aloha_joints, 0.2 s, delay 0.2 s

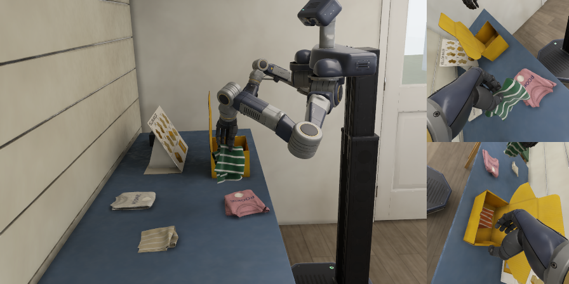R joints 101 73 -70 120 -82 89 124, 331 -338 274, 17 -26 -95, 38 91 -18, 45, tips 15 17 124, 21 76 126, 4 77 125, -13 77 121, -27 79 109. L joints 61 72 -67 97 -83 94 124, 436 237 261, 8 13 -99, -1 99 13, 1, tips 16 -42 122, 20 -58 124, 4 -59 124, -13 -56 122, -28 -57 109. Torso joints 636. Base. Camera 447 1710 728, 3 -96 -29, -100 -2 -4
[1.063, 1.262, -1.174, 1.701, -1.452, 1.643, 2.162, 0.02, 0.016, -0.042, 0.122, 0.020, -0.058, 0.124, 0.004, -0.059, 0.124, -0.013, -0.056, 0.122, -0.028, -0.057, 0.109, 1.762, 1.271, -1.214, 2.097, -1.433, 1.550, 2.167, 0.47, 0.015, 0.017, 0.124, 0.021, 0.076, 0.126, 0.004, 0.077, 0.125, -0.013, 0.077, 0.121, -0.027, 0.079, 0.109, 0.636, 0.000, 0.000, 0.000]

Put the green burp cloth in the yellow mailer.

[1.066, 1.261, -1.174, 1.698, -1.452, 1.644, 2.155, 0.00, 0.016, -0.047, 0.120, 0.021, -0.055, 0.123, 0.004, -0.058, 0.124, -0.013, -0.056, 0.122, -0.027, -0.058, 0.109, 1.759, 1.272, -1.213, 2.100, -1.433, 1.548, 2.174, 0.47, 0.015, 0.017, 0.124, 0.021, 0.076, 0.125, 0.004, 0.077, 0.125, -0.013, 0.077, 0.121, -0.027, 0.079, 0.109, 0.636, -0.011, -0.099, 0.005]
